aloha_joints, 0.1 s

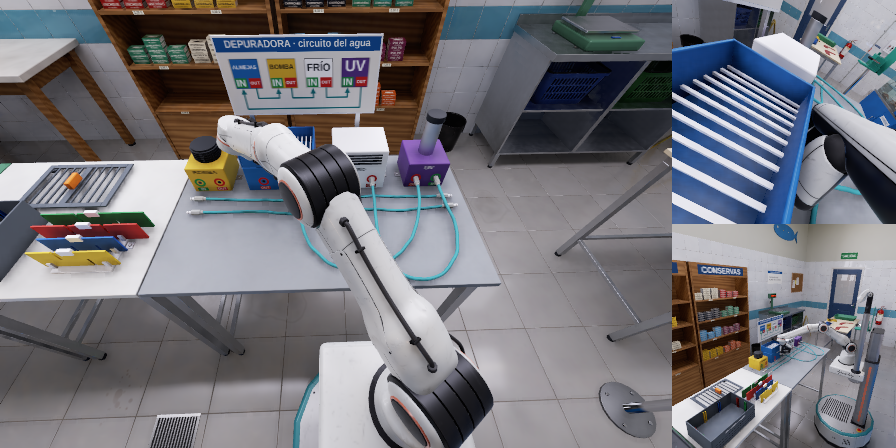R joints -34 51 63 -66 102 104, 693 259 32, 15 0 -99, 0 -100 0, 2, tips 25 49 154, 26 82 156, 9 64 89, -15 61 80, -31 59 72. Torso joints 478. Base. Head -2 52. Camera 17 155 688, 61 -2 -79, -3 -100 0
[-0.601, 0.882, 1.092, -1.160, 1.781, 1.822, 0.02, 0.025, 0.049, 0.154, 0.026, 0.082, 0.156, 0.009, 0.064, 0.089, -0.015, 0.061, 0.080, -0.031, 0.059, 0.072, 0.478, 0.000, 0.000, 0.000, -0.035, 0.907]

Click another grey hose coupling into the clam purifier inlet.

[-0.623, 0.831, 1.198, -1.176, 1.671, 1.990, 0.00, 0.029, 0.073, 0.142, 0.031, 0.058, 0.142, 0.009, 0.064, 0.089, -0.015, 0.061, 0.079, -0.030, 0.059, 0.072, 0.478, 0.000, 0.000, 0.000, -0.033, 0.908]
